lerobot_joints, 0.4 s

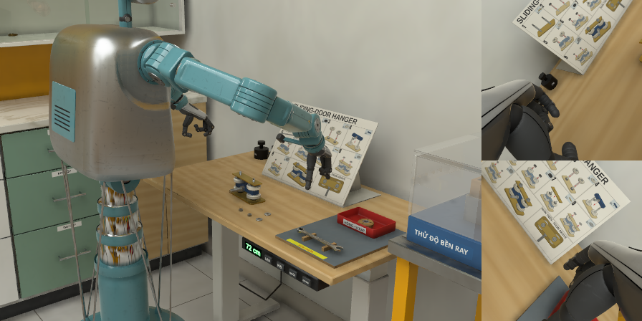R joints 50 79 -70 101 66 -31 16, 468 -416 137, 0 0 -100, 97 25 0, 70, tips 15 -11 123, 16 104 124, 6 44 80. L joints 55 59 -78 125 28 -58 57, 427 194 141, 0 0 -100, -94 34 0, 27, tips 16 -18 106, 17 -76 107, 6 -44 74. Torso joints 323. Base. Camera -743 -1645 749, 57 76 -31, 80 -60 0
{"right_j1.pos": 50.5, "right_j2.pos": 78.8, "right_j3.pos": -70.0, "right_j4.pos": 100.7, "right_j5.pos": 66.4, "right_j6.pos": -30.6, "right_j7.pos": 15.6, "right_grip.pos": 73, "right_thumb_x.pos": 15.1, "right_thumb_y.pos": -10.9, "right_thumb_z.pos": 123.4, "right_index_x.pos": 15.7, "right_index_y.pos": 104.3, "right_index_z.pos": 124.2, "right_middle_x.pos": 5.9, "right_middle_y.pos": 44.3, "right_middle_z.pos": 80.4, "left_j1.pos": 54.9, "left_j2.pos": 58.9, "left_j3.pos": -78.0, "left_j4.pos": 124.9, "left_j5.pos": 28.4, "left_j6.pos": -58.5, "left_j7.pos": 56.6, "left_grip.pos": 28, "left_thumb_x.pos": 16.5, "left_thumb_y.pos": -18.0, "left_thumb_z.pos": 106.2, "left_index_x.pos": 16.5, "left_index_y.pos": -76.3, "left_index_z.pos": 107.5, "left_middle_x.pos": 6.4, "left_middle_y.pos": -43.6, "left_middle_z.pos": 74.0, "t1.pos": 323.2, "forward.pos": 0.0, "left.pos": 0.0, "turn_left.pos": 0.0}

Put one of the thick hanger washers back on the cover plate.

{"right_j1.pos": 50.1, "right_j2.pos": 78.3, "right_j3.pos": -70.7, "right_j4.pos": 100.5, "right_j5.pos": 69.2, "right_j6.pos": -29.3, "right_j7.pos": 10.3, "right_grip.pos": 67, "right_thumb_x.pos": 15.0, "right_thumb_y.pos": -7.3, "right_thumb_z.pos": 124.2, "right_index_x.pos": 14.6, "right_index_y.pos": 97.5, "right_index_z.pos": 125.3, "right_middle_x.pos": 5.9, "right_middle_y.pos": 43.8, "right_middle_z.pos": 75.0, "left_j1.pos": 54.9, "left_j2.pos": 58.9, "left_j3.pos": -78.0, "left_j4.pos": 124.9, "left_j5.pos": 28.5, "left_j6.pos": -58.5, "left_j7.pos": 56.6, "left_grip.pos": 28, "left_thumb_x.pos": 16.4, "left_thumb_y.pos": -18.0, "left_thumb_z.pos": 106.0, "left_index_x.pos": 16.2, "left_index_y.pos": -77.0, "left_index_z.pos": 107.6, "left_middle_x.pos": 6.4, "left_middle_y.pos": -43.7, "left_middle_z.pos": 73.7, "t1.pos": 323.2, "forward.pos": 0.0, "left.pos": 0.0, "turn_left.pos": 0.0}
